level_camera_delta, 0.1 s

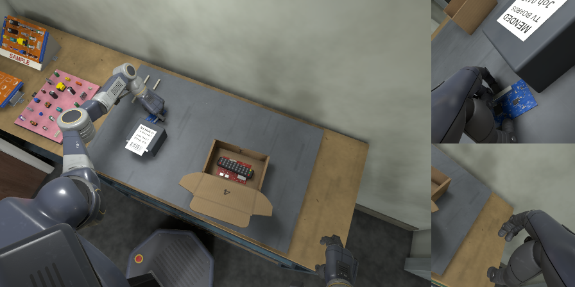R 296 816 1, 6 99 12, 39 -14 91, 52, tips 15 13 125, 24 80 125, 7 80 125, -10 41 66, -22 39 60. L -262 1081 572, 0 100 0, -82 0 58, 28, tips 17 -18 107, 17 -77 108, 6 -44 64, -10 -43 57, -22 -41 51. Base. Camera 1949, 0 93 38, 100 0 0

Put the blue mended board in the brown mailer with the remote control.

R500500500500500500499t500500500i500500500m500500500r500500500l500500500 L500502499500501500485t500490497i501509498m500500500r500500500l501500501 B500500500
